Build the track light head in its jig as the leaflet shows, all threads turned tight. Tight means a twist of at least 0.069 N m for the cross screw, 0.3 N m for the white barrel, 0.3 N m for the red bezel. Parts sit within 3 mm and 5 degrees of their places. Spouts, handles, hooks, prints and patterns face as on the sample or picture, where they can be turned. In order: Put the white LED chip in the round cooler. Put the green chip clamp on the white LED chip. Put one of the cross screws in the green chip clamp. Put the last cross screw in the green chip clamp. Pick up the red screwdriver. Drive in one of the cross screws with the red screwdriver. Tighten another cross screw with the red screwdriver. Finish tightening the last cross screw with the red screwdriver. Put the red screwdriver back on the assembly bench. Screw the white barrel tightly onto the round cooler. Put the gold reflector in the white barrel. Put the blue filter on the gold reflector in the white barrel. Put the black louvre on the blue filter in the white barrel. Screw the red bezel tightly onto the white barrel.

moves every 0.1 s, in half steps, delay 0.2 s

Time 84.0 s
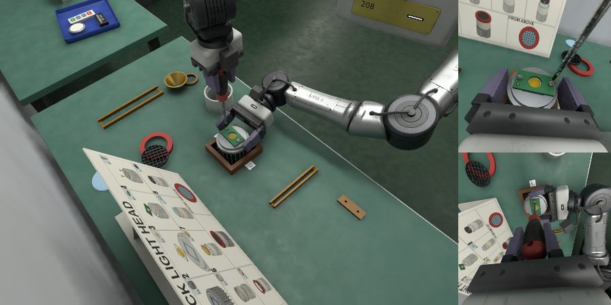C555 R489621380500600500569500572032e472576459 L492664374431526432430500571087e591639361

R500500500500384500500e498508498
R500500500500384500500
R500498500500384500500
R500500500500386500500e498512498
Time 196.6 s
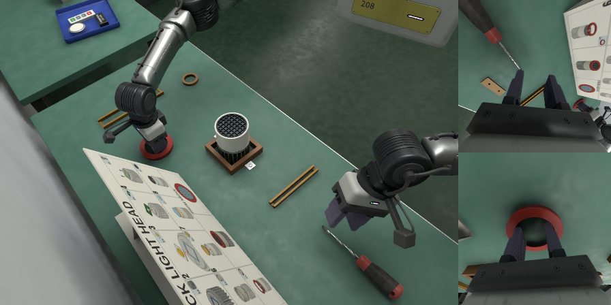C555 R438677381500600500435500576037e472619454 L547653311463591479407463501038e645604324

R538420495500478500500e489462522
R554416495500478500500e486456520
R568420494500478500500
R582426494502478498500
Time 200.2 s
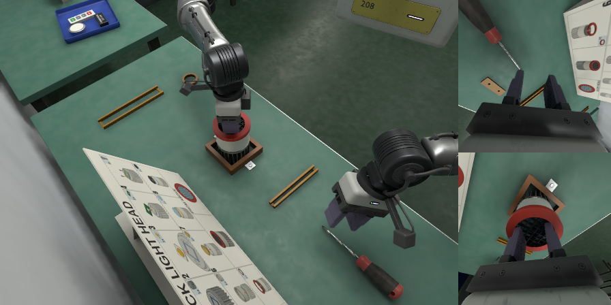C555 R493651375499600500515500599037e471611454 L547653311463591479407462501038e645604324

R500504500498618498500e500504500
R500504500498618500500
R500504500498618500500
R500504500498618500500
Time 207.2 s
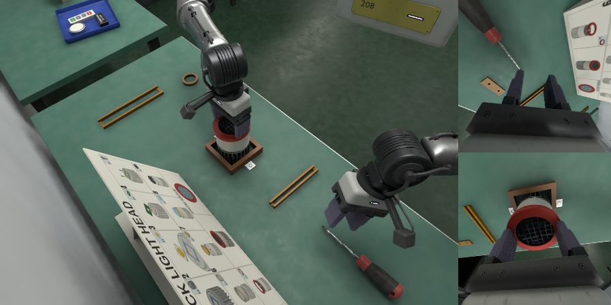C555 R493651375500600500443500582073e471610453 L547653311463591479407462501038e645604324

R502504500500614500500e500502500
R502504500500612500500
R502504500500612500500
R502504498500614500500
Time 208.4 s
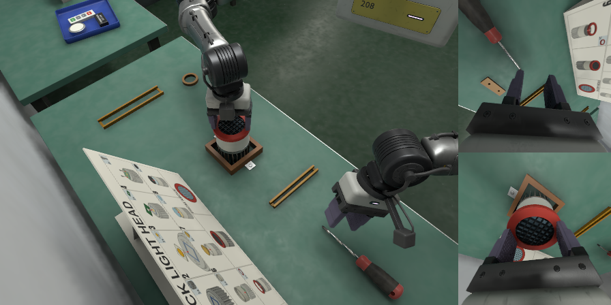C555 R493651375500600500598500480073e472615453 L547653311463591479407462501038e645604324

R500504498500530500500
hold
hold
R502496500500486500500
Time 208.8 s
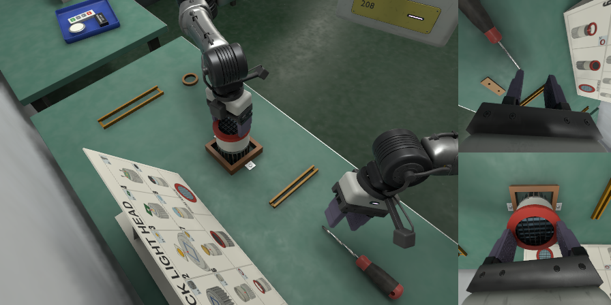C555 R493651375500600500577500436073e472615453 L547653311463591479407462501038e645604324

R502490500500468500500
R502490500500438500500
R500494500500412500500
R500498502500396500500
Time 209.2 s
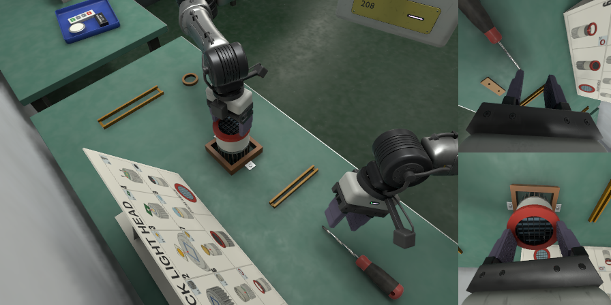C555 R493650375500600500582500443073e472614453 L547653311463591479407463501038e645604324

R500500500500400500500
R500510500500436500500e498494502
R500518500
R500522500500512500500
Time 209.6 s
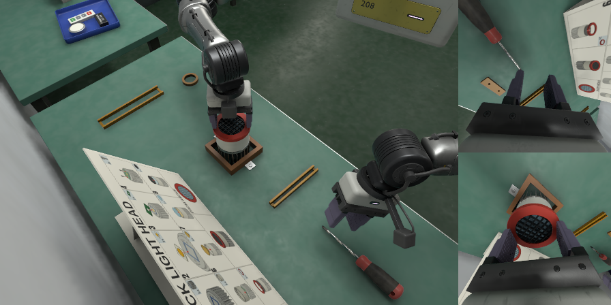C555 R493650375500600500600500506073e472614453 L547653311463591479407462501038e645604324

R500524500500534500500
R500526500500562500500
R500526502500582500500
R500526502500592500500
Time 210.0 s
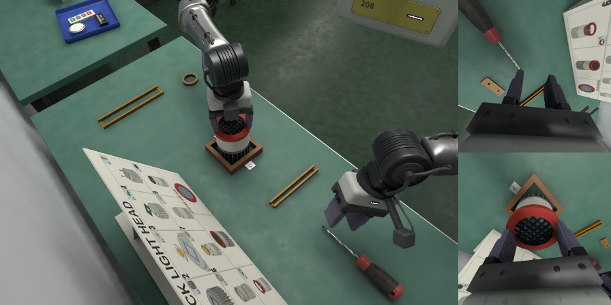C555 R493651375500600500600500507073e471613453 L547653311463591479407462501038e645604324

R500526502500594500500
R500526502500596500500e502512500
R500526502500590500500
R500526502500560500500
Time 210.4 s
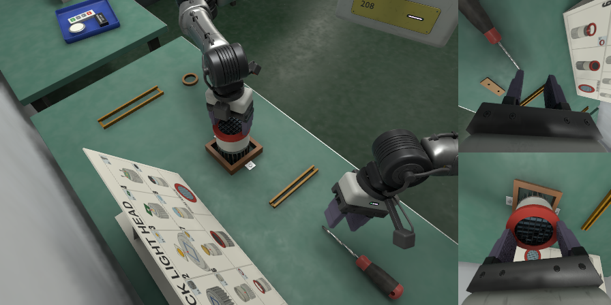C555 R493651375500600500586500449073e472615453 L547653310463591479407462501038e645604324

hold
hold
hold
R500526504500522500500
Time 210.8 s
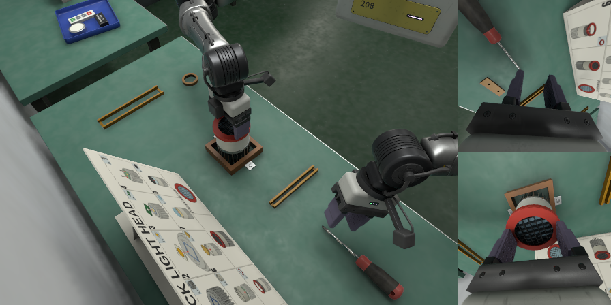C555 R493651375500600500558500419073e472616453 L547653310463591479407462501038e645604324

R500526504500538500500
R500526504500532500500
hold
hold
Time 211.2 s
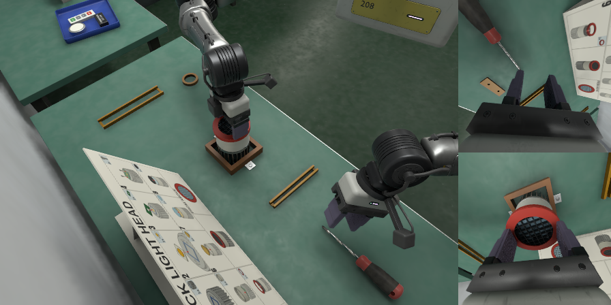C555 R493651375500600500548500412073e472616453 L547653310463591479407462501038e645604324

hold
R502526504500516500500
R502526504500526500500
R502526504500522500500
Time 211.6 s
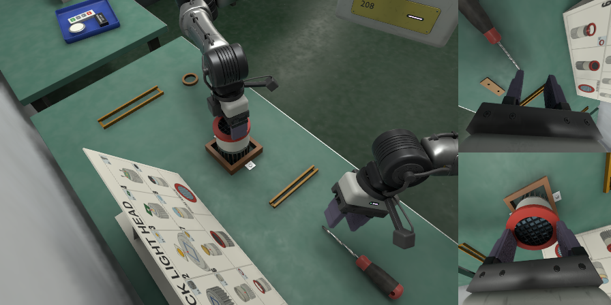C555 R493651375500600500544500410073e472616453 L547653310463591479407462501038e645604324

hold
hold
R502526504500516500500
R502526504500526500500
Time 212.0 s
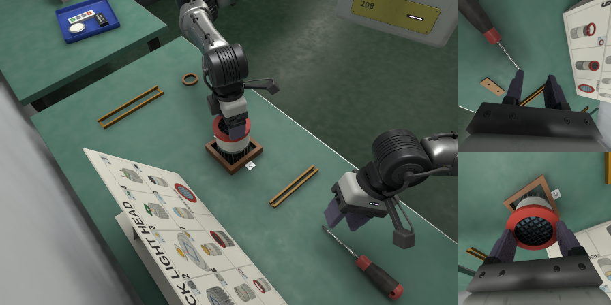C555 R493651375500600500534500406073e472617453 L546653310463591479407462501038e645604324

R502526504500522500500
hold
hold
R502508504
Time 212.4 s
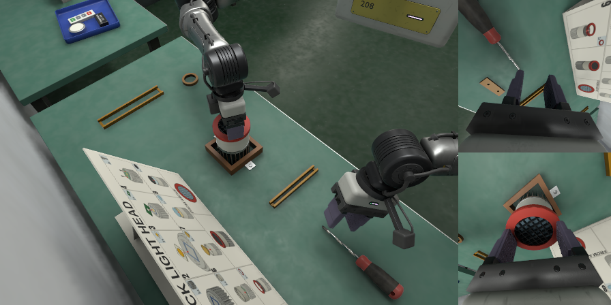C555 R493651375500600500526500403073e472617453 L546653310463590479407462501038e645604324

R504490503500504500521
R515466504494498503500
R527442503487488508500
R547440504483480512500
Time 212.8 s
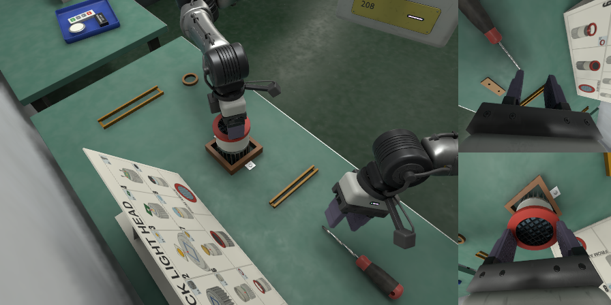C555 R494650375500600500524500403073e472617453 L547653311463591479407463501038e645604324

R569450506484476514500
R584464508484476514500e504480483
R588474509484476514500e506486481
R580486508484474516500e507492479
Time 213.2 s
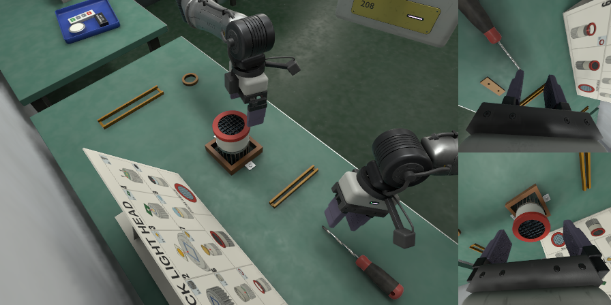C555 R505639376492599488539492408094e472613453 L547653311463591479407462501038e645604324

R571494507484474516500e509496477
R557502505486476518500
R541504503486478516500
R520504502491486511500
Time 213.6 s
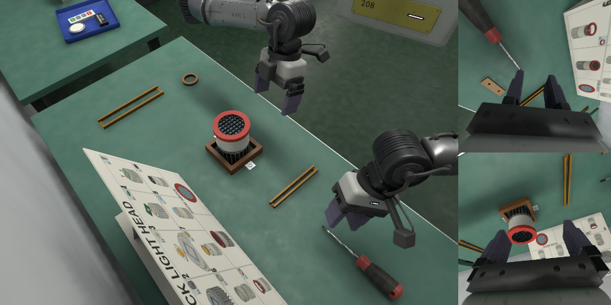C555 R519636378485596476554487417094e473610449 L547653311463591479407463501038e645604324

hold
hold
hold
hold
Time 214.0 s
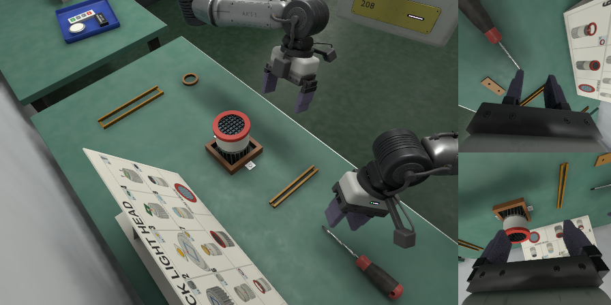C555 R524636379480593468563487423094e474611447 L547653311463591479407462501038e645604324

hold
hold
hold
hold
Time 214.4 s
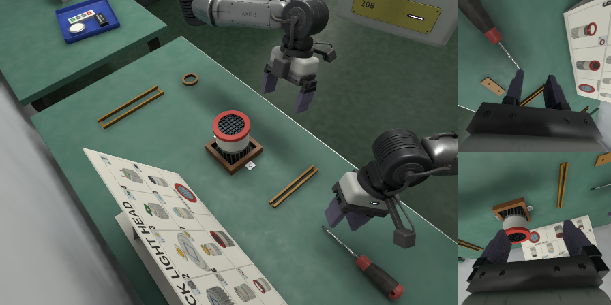C555 R524636379480593468563487423094e474611447 L547653311463591479407462501038e645604324

hold
hold
hold
hold
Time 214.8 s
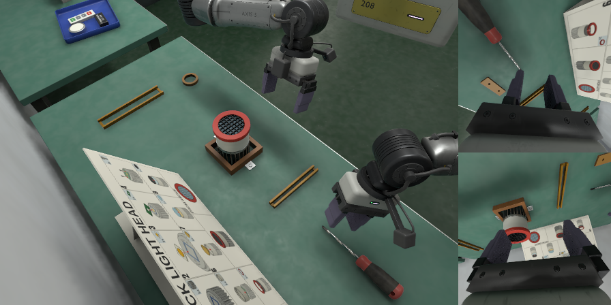C555 R524636379481593468563487423094e474611447 L547653311463591479407462501038e645604324

done
